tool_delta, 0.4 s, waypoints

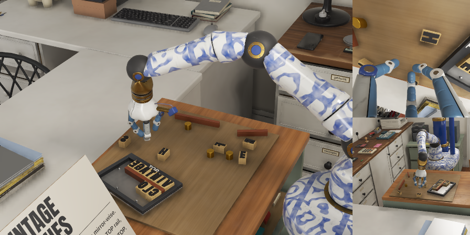R -136 925 1358, -3 98 20, -74 12 -67, 25, tips 0 -38 147, 10 6 147, -10 6 147. Base. Camera 988, -2 54 84, 100 5 0

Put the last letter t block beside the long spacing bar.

R446414519509500395500t500500499i500500500m500500500 B500500500
